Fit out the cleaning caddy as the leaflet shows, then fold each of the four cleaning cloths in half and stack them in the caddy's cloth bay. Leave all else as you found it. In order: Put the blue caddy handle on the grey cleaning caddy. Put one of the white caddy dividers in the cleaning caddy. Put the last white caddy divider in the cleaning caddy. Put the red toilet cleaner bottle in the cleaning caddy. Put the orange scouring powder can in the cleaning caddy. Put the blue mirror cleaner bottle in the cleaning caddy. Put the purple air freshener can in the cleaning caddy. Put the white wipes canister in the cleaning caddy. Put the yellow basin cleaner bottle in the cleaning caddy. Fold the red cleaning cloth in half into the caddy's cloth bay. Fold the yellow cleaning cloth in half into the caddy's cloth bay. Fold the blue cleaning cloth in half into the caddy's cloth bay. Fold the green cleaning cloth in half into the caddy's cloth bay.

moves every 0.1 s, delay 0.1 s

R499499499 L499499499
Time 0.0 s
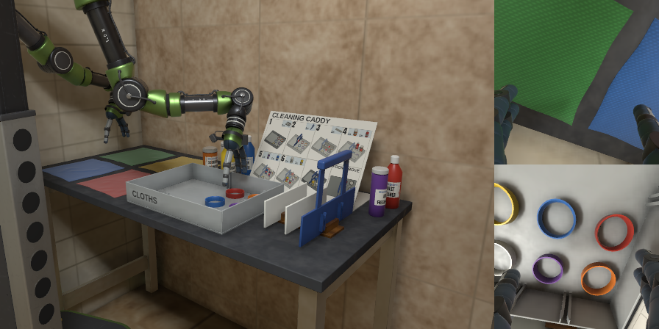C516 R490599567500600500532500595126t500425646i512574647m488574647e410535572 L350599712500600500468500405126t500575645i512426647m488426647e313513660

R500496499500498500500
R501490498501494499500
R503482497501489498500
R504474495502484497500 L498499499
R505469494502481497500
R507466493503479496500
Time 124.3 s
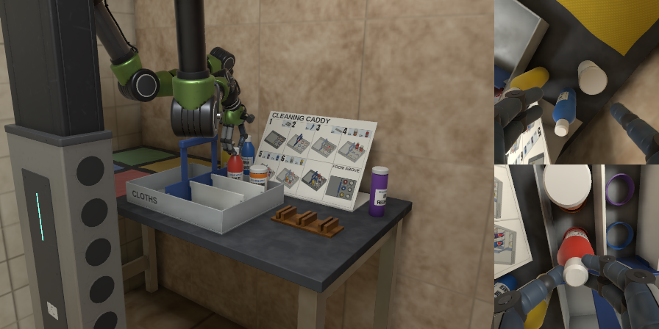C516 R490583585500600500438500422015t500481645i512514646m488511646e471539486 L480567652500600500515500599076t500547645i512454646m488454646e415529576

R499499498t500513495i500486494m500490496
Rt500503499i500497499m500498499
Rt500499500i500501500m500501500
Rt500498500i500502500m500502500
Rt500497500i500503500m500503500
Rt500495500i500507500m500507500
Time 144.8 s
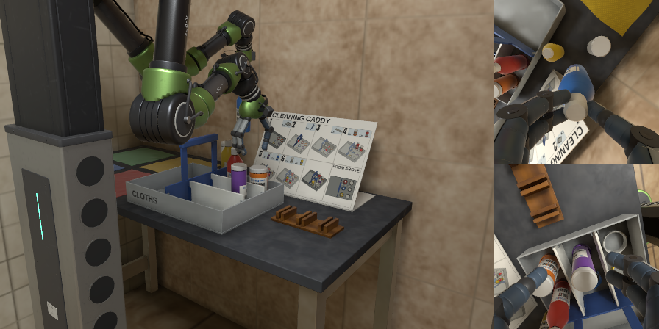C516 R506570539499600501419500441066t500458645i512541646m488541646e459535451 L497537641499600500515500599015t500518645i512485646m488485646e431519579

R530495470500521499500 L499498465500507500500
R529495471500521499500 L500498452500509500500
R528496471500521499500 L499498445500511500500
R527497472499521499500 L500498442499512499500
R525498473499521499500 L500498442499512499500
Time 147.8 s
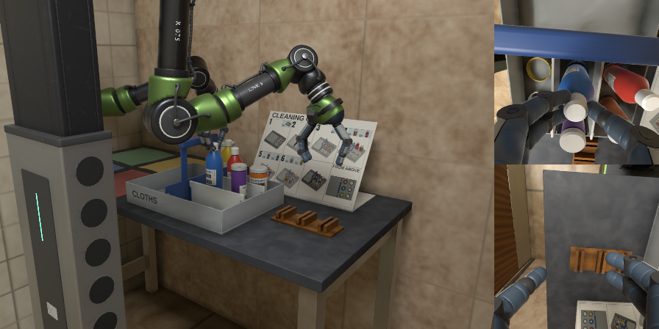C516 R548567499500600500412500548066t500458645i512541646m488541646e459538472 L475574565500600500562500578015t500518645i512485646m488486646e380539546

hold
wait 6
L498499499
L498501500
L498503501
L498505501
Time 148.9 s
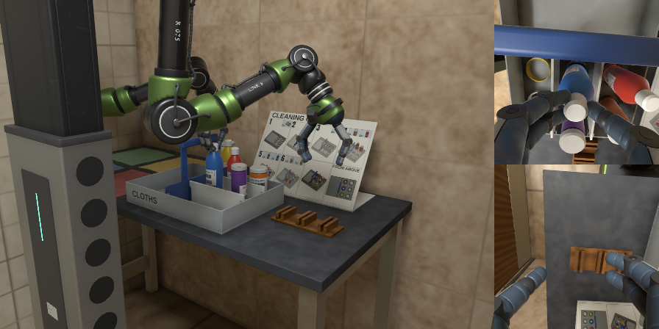C516 R548567498500600500412500548066t500458645i512541646m488541646e459538472 L475575565500600500562500578015t500518645i512485646m488486646e380539545

L498506500
L499506500
L499506499
L499506499
L498506499
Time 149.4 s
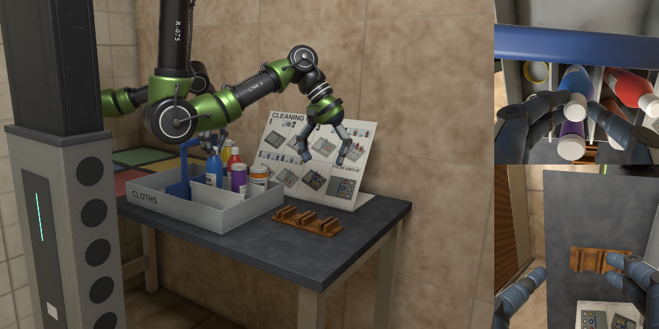C516 R548567499500600500412500548066t500458645i512541646m488541646e459539472 L475578565500600500562500578015t500518645i512485646m488486646e379539545

L498505500
L499505500
L499506500
L499506499
L498506499
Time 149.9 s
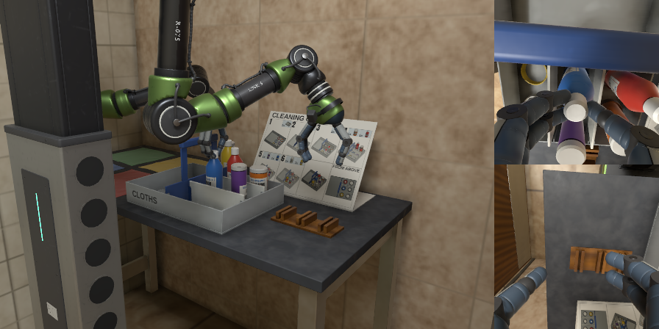C516 R548567499500600500412500548066t500458645i512541646m488541646e459539472 L475581566500600500562500578015t500518645i512485646m488486646e379539545

L498506499
L499506499
L499506499
L499498500
L498498500t500481492
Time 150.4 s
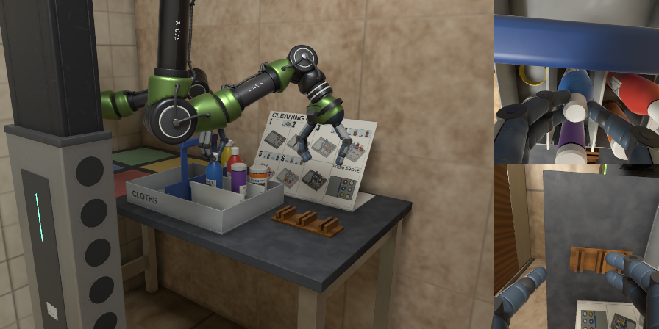C516 R548567498500600500412500548066t500458645i512541646m488541646e459538472 L475582565500600500562500578015t500518645i512485646m488486646e378539545

hold
hold
hold
hold
Lt500485494i500512495m500515493
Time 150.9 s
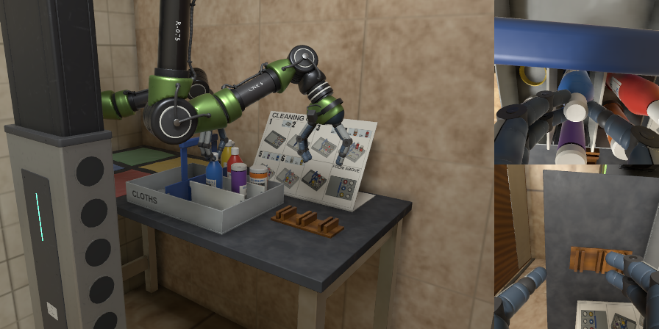C516 R548567498500600500412500548066t500458645i512541646m488541646e459539472 L475582565500600500562500578015t500518645i512485646m488486646e378539545

Lt500495498i500504498m500505498
L499499500t500501500i500499500m500499500
Lt500502500i500498500m500498500
Lt500503500i500497500m500497500
Lt500504500i500496500m500496500
Lt500513500i500485500m500486500
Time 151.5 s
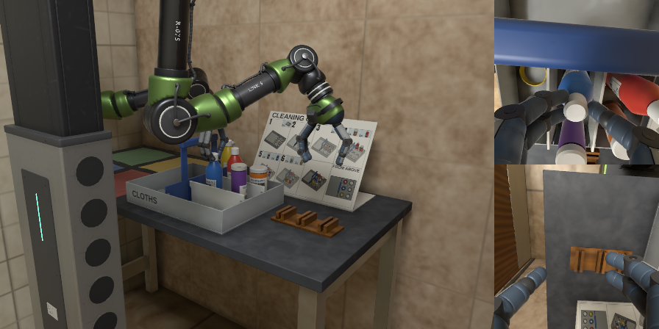C516 R548567498500600500412500548066t500458645i512541646m488541646e459538472 L475582565500600500562500578021t500521645i512482646m488482646e378539545

Li500485500m500482500
Lm500487500
Lt500504500m500494500
L499500499i500498500
hold
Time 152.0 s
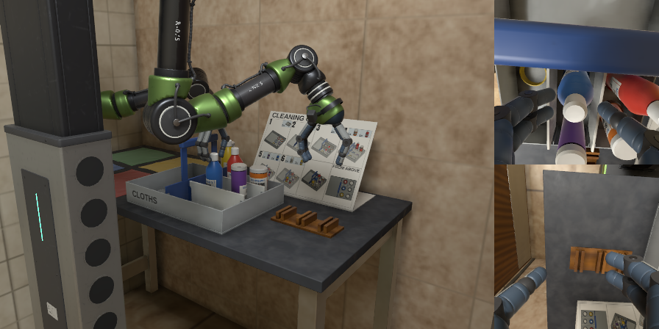C516 R548567498500600500412500548066t500458645i512541646m488541646e459538472 L475582565500600500562500578049t500533645i512467646m488466646e378539545

hold
L499490500t500509500i500491500m500492500
L499480500t500518500i500483500m500483500
L499464500
L499454500t500511500
L499450503500499500500
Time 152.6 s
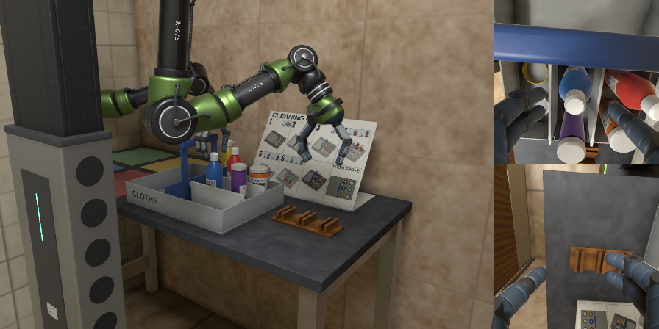C516 R548567498500600500412500548066t500458645i512541646m488541646e459538472 L474577566500600500562500578076t500547645i512454647m488454647e379539545

L500454510500498500500i500498500
L501467523500496501500
L502479537500494501500
L503490548501492501500
L503496554501491500500
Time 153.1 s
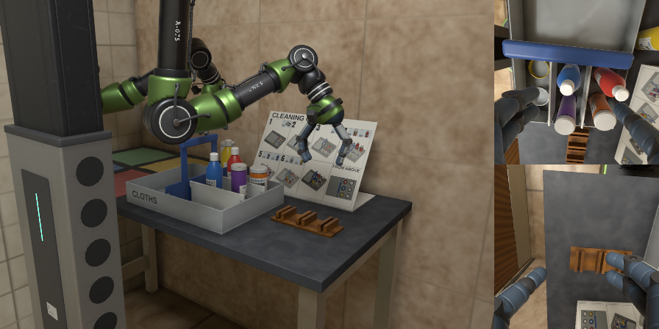C516 R548567498500600500412500548066t500458645i512541646m488541646e459538472 L475561572500600500559500581084t500551645i512450646m488450646e386539546

L503498556501491500500
L503499556501491500500
L503499556501491500500
L503499556501491500500
L503500556501491500500
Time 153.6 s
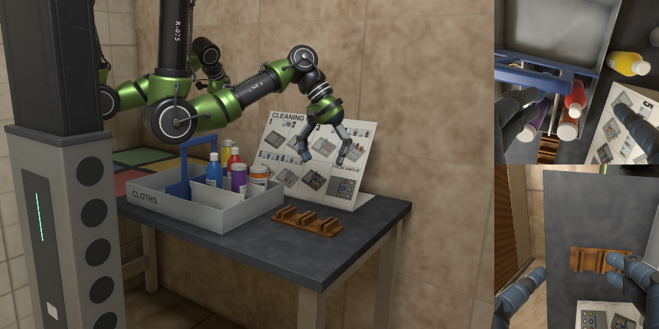C516 R548567498500600500412500548066t500458645i512541646m488541646e458538472 L477560595500600500548501588084t500551645i512450646m488450646e395539550

L503502555501491500500
L502506555501490499500
L502510555501490499500
L501512555501491500500
L501513554501491500500
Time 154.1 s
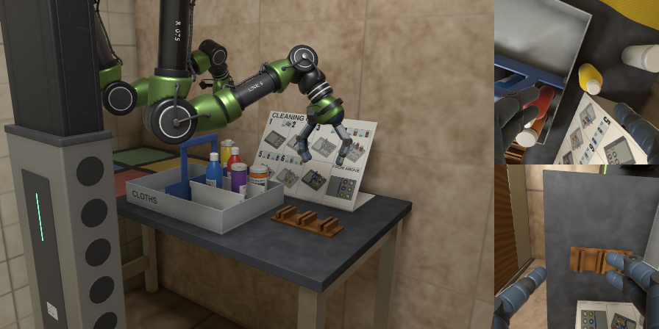C516 R548567498500600500412500548066t500458645i512541646m488541646e458538472 L478561618500600500536500593084t500551645i512450646m488450646e404536559

L501514554501491500500
L501514554501491500500
L501514554501491500500
L501515553501491499500
L501518550500492499500
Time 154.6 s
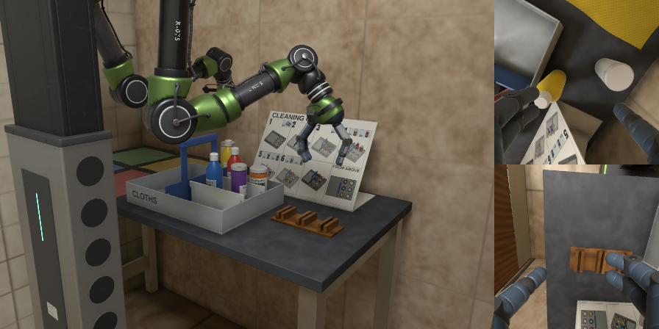C516 R548567498500600500412500548066t500458645i512541646m488541646e458538472 L479568643499600500522500597084t500551645i512450646m488450646e413531572

L501522544500493499500
L501527533
L500530522
L500528512501499500500
L499522507
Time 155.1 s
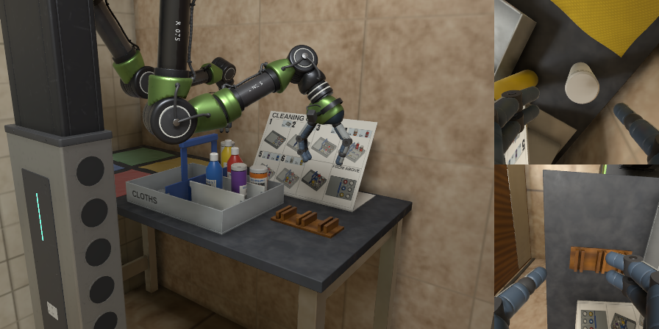C516 R548567499500600500412500548066t500458645i512541646m488541646e458538472 L480577658500600499515501599084t500551645i512450646m488450646e417527580

L499513504
L499506501
hold
hold
L499503499t500497500i500503500m500503500
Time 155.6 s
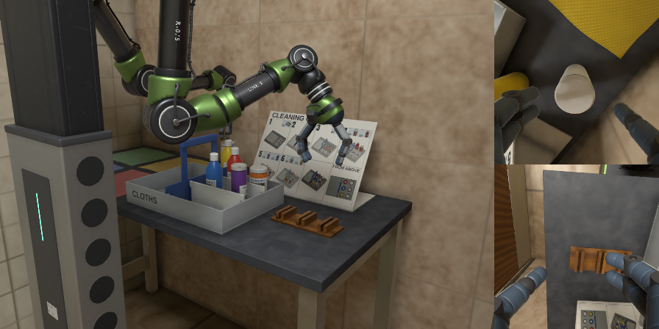C516 R548567498500600500412500548066t500458645i512541646m488541646e458538472 L480583660500600500514500599084t500551645i512450646m488450646e417526581

L500507500t500494500i500504500m500504500
L500512500t500497500i500503500m500503500
L500516500501500499500t500492500i500506500m500506500
L500519500t500501500i500500501m500501500
L499520500i500499500
